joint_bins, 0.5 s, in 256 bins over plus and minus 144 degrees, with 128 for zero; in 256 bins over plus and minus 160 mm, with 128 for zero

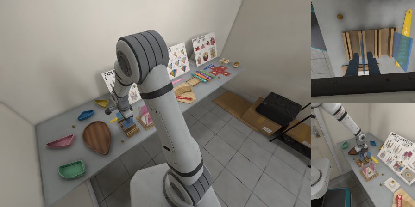R joints -25 29 118 1 34 90, 477 199 99, 0 1 -100, 91 41 0, 18. Torso joints 485. Base. Head -14 47. Camera 1 131 736, 66 -17 -73, -24 -97 0

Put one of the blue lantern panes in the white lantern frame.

128 128 128 128 128 128 21 128 128 128 128 128 128
